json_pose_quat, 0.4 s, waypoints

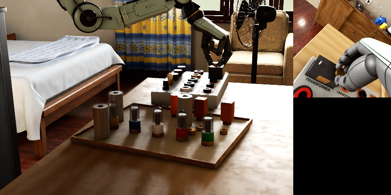R 679 297 112, 0 0 -100, 100 -5 0, 15, tips 20 41 148, 32 74 150, 8 75 149, -13 51 67. Camera 911 -1252 433, -29 91 -28, 95 30 -2
{"arm": {"position": [0.679, 0.297, 0.112], "rotation": [0.002, -0.723, -0.691, 0.000], "gripper": 0.015, "thumb": [0.020, 0.041, 0.148], "index": [0.032, 0.074, 0.150], "middle": [0.008, 0.075, 0.149], "ring": [-0.013, 0.051, 0.067]}}

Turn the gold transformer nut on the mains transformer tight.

{"arm": {"position": [0.681, 0.295, 0.112], "rotation": [-0.001, -0.854, -0.521, 0.002], "gripper": 0.001, "thumb": [0.022, 0.059, 0.143], "index": [0.029, 0.065, 0.147], "middle": [0.007, 0.069, 0.147]}}
